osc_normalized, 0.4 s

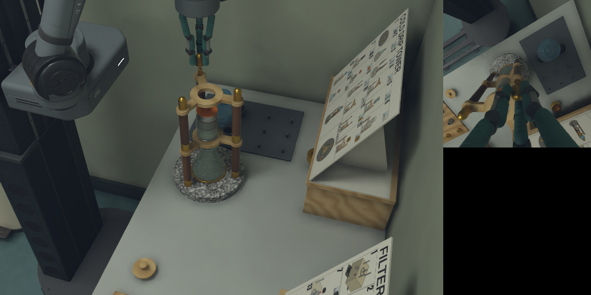R 366 123 1110, 0 0 -100, -25 97 0, 20. Camera 726 -842 1852, -21 67 -72, 95 30 0

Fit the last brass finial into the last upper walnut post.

[0.002, 0.001, -0.051, 0.031, -0.005, 0.000, 0.78]
